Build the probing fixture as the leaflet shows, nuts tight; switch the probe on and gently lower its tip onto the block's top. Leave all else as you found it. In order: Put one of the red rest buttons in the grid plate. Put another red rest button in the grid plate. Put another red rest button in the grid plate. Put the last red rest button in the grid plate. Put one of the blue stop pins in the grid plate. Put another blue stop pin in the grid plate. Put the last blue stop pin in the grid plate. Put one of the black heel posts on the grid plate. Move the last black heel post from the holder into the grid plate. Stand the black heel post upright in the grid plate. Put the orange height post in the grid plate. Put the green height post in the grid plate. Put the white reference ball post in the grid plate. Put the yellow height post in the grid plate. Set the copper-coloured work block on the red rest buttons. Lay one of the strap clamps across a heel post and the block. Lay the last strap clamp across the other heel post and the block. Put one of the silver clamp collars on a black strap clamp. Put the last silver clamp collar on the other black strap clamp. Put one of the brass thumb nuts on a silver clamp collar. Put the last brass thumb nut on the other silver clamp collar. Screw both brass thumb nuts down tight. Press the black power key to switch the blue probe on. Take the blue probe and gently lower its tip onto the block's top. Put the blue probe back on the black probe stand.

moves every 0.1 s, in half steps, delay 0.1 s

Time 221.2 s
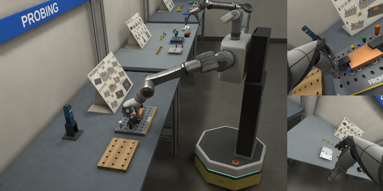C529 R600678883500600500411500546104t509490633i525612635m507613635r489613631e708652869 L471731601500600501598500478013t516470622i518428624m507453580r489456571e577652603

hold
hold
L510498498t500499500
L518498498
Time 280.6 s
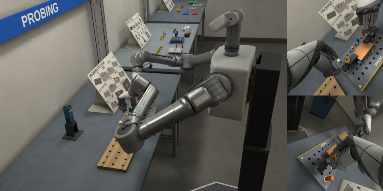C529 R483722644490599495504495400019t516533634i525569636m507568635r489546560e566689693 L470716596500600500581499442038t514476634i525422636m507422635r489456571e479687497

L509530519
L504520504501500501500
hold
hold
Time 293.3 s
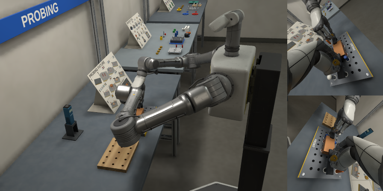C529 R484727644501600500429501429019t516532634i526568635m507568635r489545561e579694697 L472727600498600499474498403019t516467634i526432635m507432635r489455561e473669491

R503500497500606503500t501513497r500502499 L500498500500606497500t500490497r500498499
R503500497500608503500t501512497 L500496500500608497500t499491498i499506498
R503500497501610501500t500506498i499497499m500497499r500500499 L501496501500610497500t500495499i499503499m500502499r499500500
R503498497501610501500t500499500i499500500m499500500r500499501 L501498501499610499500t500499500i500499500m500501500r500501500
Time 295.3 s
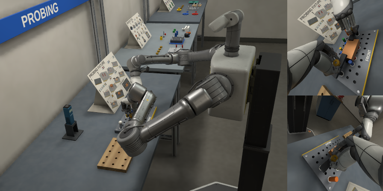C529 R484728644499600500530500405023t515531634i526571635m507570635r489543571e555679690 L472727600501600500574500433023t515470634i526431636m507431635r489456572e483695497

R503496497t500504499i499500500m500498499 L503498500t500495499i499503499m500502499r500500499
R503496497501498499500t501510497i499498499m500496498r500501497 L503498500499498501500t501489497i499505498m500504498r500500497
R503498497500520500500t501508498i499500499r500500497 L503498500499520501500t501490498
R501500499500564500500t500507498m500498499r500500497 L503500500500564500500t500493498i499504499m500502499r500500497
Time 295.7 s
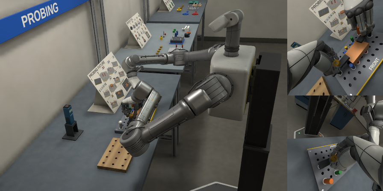C529 R484727644500600500540500408021t515531634i525569635m507568635r489544569e554679690 L472727600500600500580500440021t515469634i526432635m507432634r489456570e483695497

R504498498500598500500t500508498m500498499r500500497 L503498500500598500500t500491498r500500497
R504498498500608500500t501509498i500498500r500500497 L503498497500608500500t500490497i499505499m500502499r500500497
R504498498499608501500t501511497i500497499m500496499r500500497 L501498499501608499500t500489497m500504499r500500497
R504498498497606503500t501512497r500501497 L501498499503606497500t500488497i499507498m500505499r500499497
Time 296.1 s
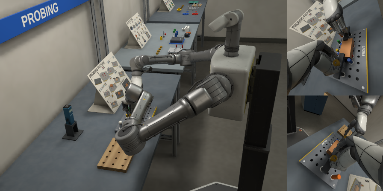C529 R483727644501600501470502405021t515532634i525569635m507568634r489543566e571685699 L472727600499600498521499402020t516468634i525432635m507432634r489456566e477678488

R504498498497606503500t501513497i499496499m500495499r500501497e561548504 L500498497501604499500t500488497r500499497
R506498497500604503500t501513497i499495499m500494498r500501497 L499498499500602497500t500488497r500499497
R504498496500604503500t501513497r500501498 L501498499500604497500t500489497r500499497
R503498494500606503500t501512496i499494498m499493497r500501498e502580448 L501498499500608497500t500489497i499508498
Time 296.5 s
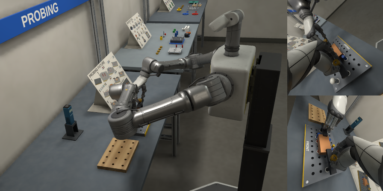C529 R484727644501600500411501454019t516533634i525570635m507569635r489545562e581696697 L472727600499600499446499416020t516468634i525431635m507432635r489455562e472666497

R501498496500610503500t500508498i500496499m500495498r500501499 L501498499500610497500t500493499i499505499m500503499
R501498496501610501500t500502500i500499500m500499500r500500501 L501498499499610499500t500498500i500501500m500501500r500500501
R501498496501596501500t500501500i500501500m500501500r500499501 L503498500499596499500t500501500i500499500m500499500r500501502
R501498496503556500500t500500499i500502500m500502500r500499501 L503498500497554500500
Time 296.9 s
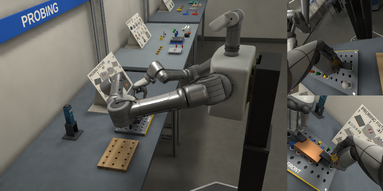C529 R484727644500600499406500533021t515532634i526570635m507568635r489545561e575711682 L472727600499600501402500482021t515468634i526431636m507432635r489454561e471666518

R501498496503504500500t500500499i500502500m500502500 L503498497497504500500t500501500i500499500
R503498497503448500500i500502500m500502500 L503498497497448500500t500501500m500499500
R501498499503408500500t500497500i500504500m500504500e540448574 L503498497499408501500t499504500i500496500m500496500
R503496500500392500500t499497500i500503500m500504500 L503498497500392500500m500495500e504502401
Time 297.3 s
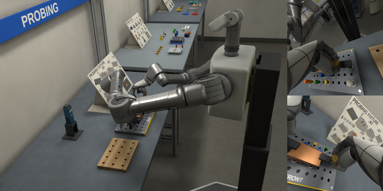C529 R484728643501600500402501522024t515531634i525572635m507571635r489545562e578706688 L472727600499600499405499469024t515470634i526429636m507430635r489455563e471667511

R503496500499390501500t499497500i500501500 L501498499503390500500i500496500r500500502
R501496501497394500500r500499504 L500498497503394500500r500501505
R501496501497396500500t500498500i500500501m500501500r500499506e481426536 L503500497503396500500m500499500r500501506e519520425
R500494503496396502500r500499506 L504498498504396501500r500501505e528560442
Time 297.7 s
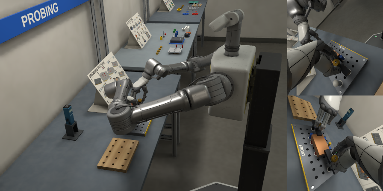C529 R484728644501600502418502443030t515528634i525574635m507575635r489544564e579689700 L471727600500600498457498410032t515473634i526425636m507426635r489456566e473667492

R500494500496396499500t500501500m500499500r500500506 L506498500504396501500t500499500i500503499m500501500r500500504
R501494499499394499500t500503501i500496500m500496501 L504498498504394501500t501496500i500507499m500504500
R501496499499392499500i500493499m500496500 L503498500503390503500
R501496499499390499500t501504501m500495500 L504498501502390504500i500504500m500504500
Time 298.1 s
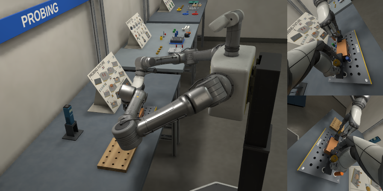C529 R484728644499600501483501401028t515528634i525572636m507573636r489544571e565680697 L472727600501600499535499406027t515471634i526429635m507428635r489456571e480685489

R500496497499398499500t500502500i500499500m500499500 L504498501500398503500t500497500i500498500m500504500
R500494497500436497500t500505499i500498500m500497499 L503498500500436503500t500501500i500499500m500501500
R501496499500478497500t501510497i499496499m500496498r500500497 L503498500500478503500t500496499i499502499m500501499
Rt501514496i499492498m500493498 Lt501490498i499506499m500503499r500500497
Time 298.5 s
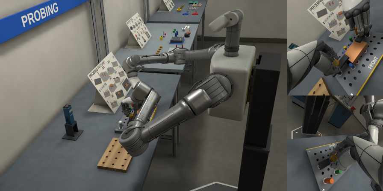C529 R484727644499600500541500409022t515531634i526569636m507569635r489544571e553677690 L472727600500600501581500441024t515471634i526429635m507431635r489456571e483695498

Rt501513496m500495498r500500497 L503498500499500501500t501486497i499507499m500505498
R503496497501508499500t501514496i499493498m500495498r500500497 L503498500499508501500t501488497r500500497
R503496497501546499500t501514496r500500497 L501500499499546501500t501487496i499507498m500505498r500500497
R503498500501586501500t501515496r500500497 L501500499500586500500t501487496r500500497
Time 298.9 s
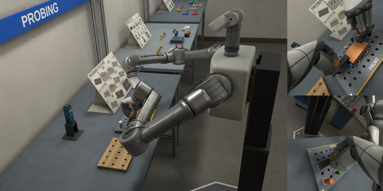C529 R484727644500600500535500406020t515531634i525567635m507567634r489544567e556678692 L472727600500600500577500436020t516468634i525432635m507433634r489456568e482693495

R504498498500606503500t501514496r500501497 L503498500500606500500t501486496r500500497
R503498500499610501500t501514496r500501497 L501498499501610499500t501487497r500499497
R503498500499608501500t501514496r500501497 L501498499500608497500t501487497r500499497
R504498498497604503500t501514496r500501497 L500500497500604497500t501487497r500499497
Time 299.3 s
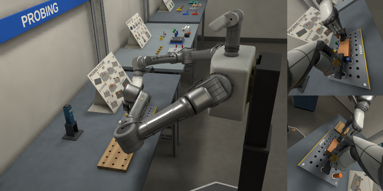C529 R484728644501600501458502409019t516532634i525568635m507568634r489545563e573682701 L472727600499600499509499400019t516467634i525432635m507432634r489456564e476674488

R504498498499604504500t501513496e552556496 L499498499500602497500t501487497e474446547
R504498498500604503500t501513496r500501499 L500498500500602497500t500488497r500499498
R503498497500606503500t500512497m499494498r500501499 L501498499501606496500t500488497i499508498
R501498496500608503500t500510497i499493498 L501498499500608497500t500490497i499507498
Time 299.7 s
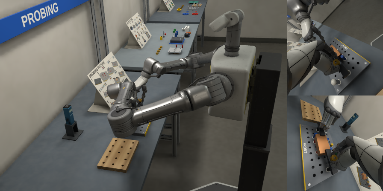C529 R484728644501600500406501465019t516533634i526568635m507569634r489546561e581696697 L472727600499600499436498423019t516467634i525432635m507432634r489455561e471667500

R501498496501610501500t500504499i500497499m500498499 L503498500499610499500t500496499i500503499m500502499
R503496497501608501500t500501500i500501500m501501500r500499501 L503498500499608499500t500501500i500499500m500500499r500501501
R503496497501574501500t500500499 L503498500499574499500m500499500
R503496497503526500500t500500499i500501500m500501500 L503498500497526500500i500499500
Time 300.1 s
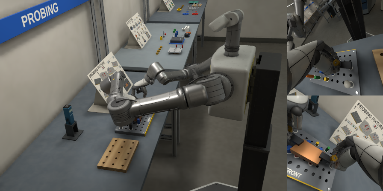C529 R484727644500600499407500536021t515532634i526569635m507569634r489546560e575707686 L472727600500600501401500484021t516468634i526431635m507431634r489454561e471667517

R503498497503470500500t500500499i500501500m500501500 L504498498497468500500t500501500i500499500m500499500e498496482
R501498499503420500500t500498500i500503500m500502500 L503498497499420501500t500502500i500498500m500497500
R501496499500396500500t499496500i500504500m500504500 L503498497500398500500t499504500i500496500m500496500
R503496500500390500500 L501498496503390500500
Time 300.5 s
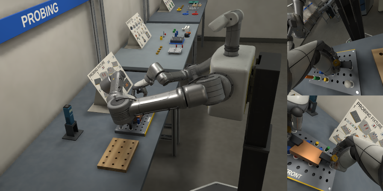C529 R484728643501600501400501509025t515530633i526572635m507571635r489545561e579701693 L472727600499600499409499458025t515470634i526429635m507429634r489455561e471667508

R501496501499392501500t500498500i500503500r500499502 L500498497503390500500r500500501e511496405
R501496501496394502500t500499501r500499506 L501498499503394500500m500499501r500501505
R501496501496396499500r500499506e467430521 L504498498503398500500i500499500m500499501r500501506e525544436
R500496503497398500500t500499501i500499500m500501501r500499508 L506498500504396501500t500499500r500501508
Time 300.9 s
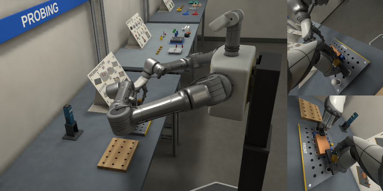C529 R484728644500600502425501434031t515527634i526575635m507574635r489544565e577684702 L472727600500600498468498405031t515473634i526426635m507426635r489456564e474669490

R499494499497396500500t500503500i500496500m500497501 L504498498504394501500t501496500i500503500m500503500e536592478
R500494497499392499500t501505500i500495500m500496500 L503498500503392503500t501495500i500504500m500505500
R501496496499390499500t501505500i500495500m500495500 L503500500503390503500i500504500m500505500
R501496499499390499500t501504500i500496500m500495500 L503498500502390504500t501496500i500504500m500504500
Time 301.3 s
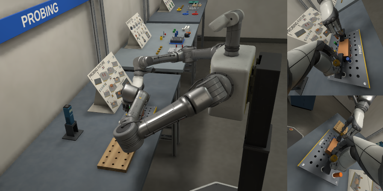C529 R484728644499600501495501400025t515530634i526571635m507571635r489543571e562677696 L472727600501600499545499411025t515470634i526429635m507429635r489457571e481688491

R501494499500418497500t500502499i500499499m500499499 L504498501500418503500t500498499i499500500m500500499
R503496497500464497500t500507498i499497499m500497499r500500498 L503496503500462503500t500493498i499502499m500502498r500500498
Rt501512496i499495498m499496497r500500497 Lt501487497i499504499m500504498r500500497
Rt501513496m499495498r500500497 L503498500t501486497r500500497
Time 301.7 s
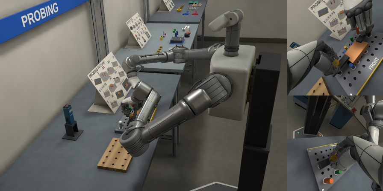C529 R484727644499600500541500409021t515531634i525568635m507569635r489543570e553675691 L472727600501600501581500442022t515469634i525431635m507431634r489457570e483696498

R503498497501528499500t501514497i499495499r500500497 L503498500499530501500t501486497i500505499m500505499r500500497
R503498497500572500500t501514497m500496499r500500497 L501498501499574501500t501486496i499506498m499506498r500500497
R503498497500600500500t501513497r500500497 L503498500500600500500t501487496r500500497
R503498500499610501500t501513496r500501497 L501498499501608499500t501486496i499505499r500499497
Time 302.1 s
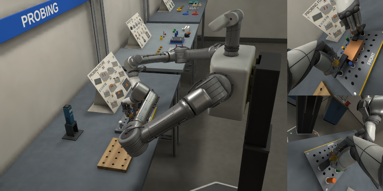C529 R484727644500600501507501400019t516532634i525568635m506568634r489543566e563677697 L472727600499600499556499417019t516468634i525432635m506433634r489457566e480687490

R503498500499608501500t500513496r500501497 L501498499501608499500t501487497r500499497
R504498498499606501500t500513497r500501497 L499498499501606499500t501487497r500499497
R503498497499604504500t500512496i499494498r500501497 L499498499501604496500t500487496r500499497
R503498497499604504500t500512496 L499498499500604497500t500487496
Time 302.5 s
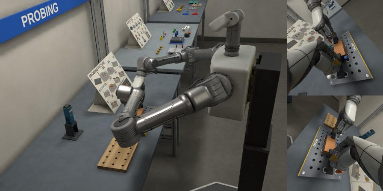C529 R484727644502600501432502426019t516533634i525568635m506568635r489545562e578683703 L472727600499600499478498402019t516467634i525431635m506432634r489455562e473668491

R503498497500606503500t500512496r500501498 L500498500501604499500t500488496i499506498r500499499
R501498496500608503500t499511497m500495498r500502499 L501498501500608497500t500489497r500498499
R501498496500610503500t500506498i500496499m500497499r500501500 L503496500500610497500t500494498i500504499m500503499r500499500
R501498499501610501500t500501500i500499500m500499500r500499501 L503498500499610499500t500499500i500501500m500501500r500501500
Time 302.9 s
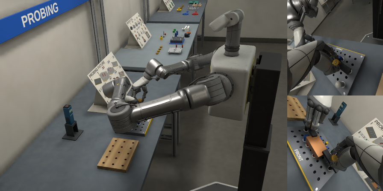C529 R484727644501600499400501498019t516533634i525568635m506568635r489546560e578699694 L472727600499600500415499448019t516467634i525431635m506432634r489454560e470666509

R501496499501590501500t500499500i500501500m500501500 L503498500499590499500t500501500i500499500m500499500
R503496497503546500500 L503496500499546499500i500499500
R501498496503492500500i500502500m500502500 L503496500497492500500i500499500m500499500
R501498496503438500500t500500499m500502500 L504498498499438501500t500501500i500498500m500498500e498500449
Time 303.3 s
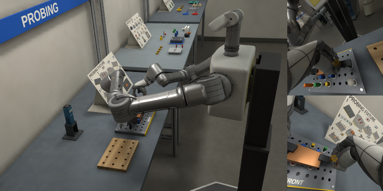C529 R484727644500600499411500545022t515531634i526570635m506569635r489545561e573705686 L472727600500600501400500494022t515469634i526430635m506431634r489455560e471666519

R504498498501402499500t500497500i500504500m500504500 L503498497499404501500t499504500i500496500m500496500
R503496500500392500500t499496500 L501498496500392500500
R501496501497392503500t500497500r500500501 L500498497503392500500r500500501
R501496501496396502500t500498500i500502500m500502500r500499505 L500500497503396500500i500499500m500498500r500501505
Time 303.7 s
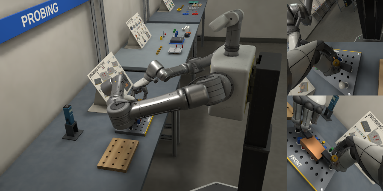C529 R484728643501600502403501476029t515528634i526573635m506573635r489545561e580690700 L472727600499600498428498431030t515472634i526426635m506427634r489455560e471666499

R500496503497400500500r500499506 L504500498503398500500t500501500i500499500m501498501r500501507
R500496503497398500500r500499506e455440508 L507500498504398501500r500500507e528558445
R500496500497396500500t500501501i500499501m500499501r500499506 L506498500504398501500t500498500i500502500m501501501r500501507
R500494497497394500500t500503501i500496501m500496501 L503498500503394503500t501495500i500504500m500505500
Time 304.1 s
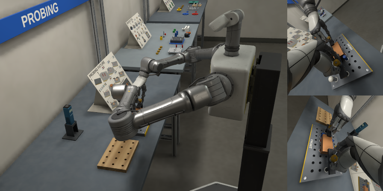C529 R484728644500600502447501415031t515527634i526575635m506575635r489544568e573677702 L472728600501600498497498400032t515473634i526425635m507425635r489456568e476676488

R500494497499392499500i500495500 L503498500503390503500i500504500
R500494497499390499500t501505500i500494500m500495500 L503498500503390503500t501496500i500505500m500505500
R500494497500400497500t500503499i500497499m500498499 L503498500500400503500t500499500i499500500m500501500
R503496497500440497500t501508498i499495499m500496498r500501498 L503498500499440504500t500495499i500501500m500502499r500499498
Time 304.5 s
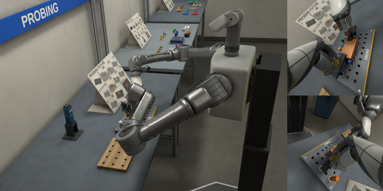C529 R484727644498600500525500403023t515530634i526569636m506570636r489543571e555673693 L472727600501600501570499429023t515469634i526430635m507431635r489457572e482693496

Rt501512497i499494498m500495498r500500497 Lt501489497i499503499m500503498r500500497
Rt501515496i499493498m500495498r500500497 Lt501486496i500505498m500505498r500500497
Rt501515496r500500497 Lt501487496r500500497
R501498499501510499500t501515496m500495498r500500497 L501498501500510500500t501486496i500506498m500506498r500500497
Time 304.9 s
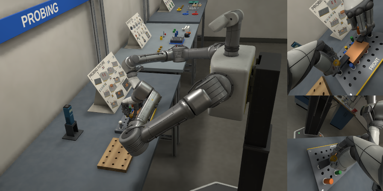C529 R484727644499600500541500409020t515531634i526567635m506568634r489543568e553673691 L472727600500600500581500442020t516468634i525431635m507432634r489457569e483695498

R501498499500550500500t501515496r500500497 L501498501500550500500t501487496i499505499r500500497
R504498498500590500500t501515496r500501497 L501498501500590500500t501486496r500500497
R506498500499608501500t501514496m500496499r500501497 L503498500500608500500t501486496r500499497
R503498500499610501500t501515496r500501497e583510545 L503498500501610499500t501486497r500499497
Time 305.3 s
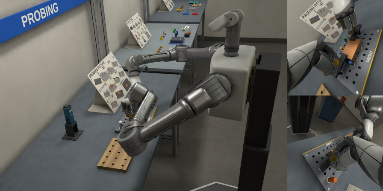C529 R484727644501600501497501400019t515532634i526567635m506567634r489544564e565676699 L472727600500600499547499412020t516468634i525432635m507433634r489456565e479684489

R503498500499608501500t501515496r500501497 L501498499501608499500t501487497r500499497
R504498498499604501500t501514496i499493498 L501498499501604499500t501487497
R504498498499604504500t501513496r500501498 L500498500500604497500t501487497r500499498e474448552
R503498497499604504500t501512497r500502499e530574482 L500498500500604497500t501487496
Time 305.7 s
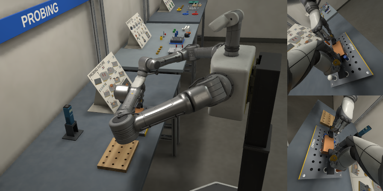C529 R484727644502600501425502433019t516533634i526568635m507568635r489545561e578680704 L472727600499600499469499405020t516467634i525431635m507432634r489455562e473667492

R503498497500606503500t500512497i498493498 L503498500501608499500t501488496i499506498r500498499
R503498497500608503500t500509498i499495499m500496499r500501500 L504498498500610497500t500490498i499505499m500504499
R501498496501610501500t500504499i500498499m500498499r500499500 L504498498499610499500t500496499i500502499m500502499r499500500
R501498496501604501500t500500499i501500500m500501500 L504498498499604499500t500500501i500499500m500500499r500501501
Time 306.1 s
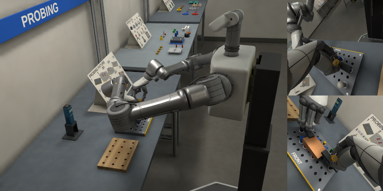C529 R484727644500600499400501508020t516532634i526568635m507568635r489547560e577698694 L472727600499600501410500457020t516467634i525430635m507432635r489453560e470666512

R503498497503568500500i500501500 L504498498499568499500t500501500m500499500
R503498497503522500500t500500499i500502500m500501500 L504498498497522500500i500499500
R501498496503464500500t500499500m500501500 L503498497497464500500t500500499i500499500m500499500e498496479
R503498497503416500500t500498500i500503500m500503500 L503498497499416501500t500502499i500497500m500497500
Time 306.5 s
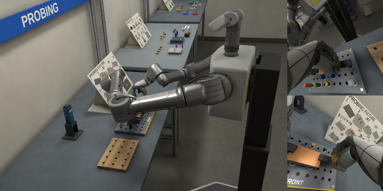C529 R484727643500600499409500542022t515531633i527569635m507570635r489546560e574701690 L472727600500600500400500491024t515470634i525429635m507431635r489454561e470666517

R504498498501394501500t499495501i500505500m500506500r500499503 L503498497500396500500t500503499i500496500m500496500
R503496500499390501500i499505500r500499506 L501498496503392500500i500498500
R501496501497394500500r500499507 L500498497501392501500t500502500m500498500r500501503e510494409
R499496501497398500500t500499500r500499506 L501500499503398500500t500502501i500500501m500498501r500501506
